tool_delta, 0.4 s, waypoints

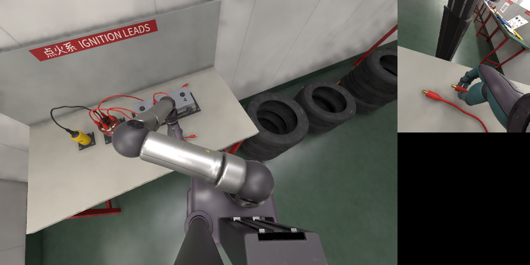R -90 794 323, 15 99 2, 12 0 -99, 10, tips 14 34 125, 25 59 126, 7 60 125, -10 40 57, -21 40 52. Base. Camera 837, 0 90 43, 100 0 0

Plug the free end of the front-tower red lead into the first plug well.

R503500484500500500490t502519494i497490497m499493497r500501499l500501499 B500500500
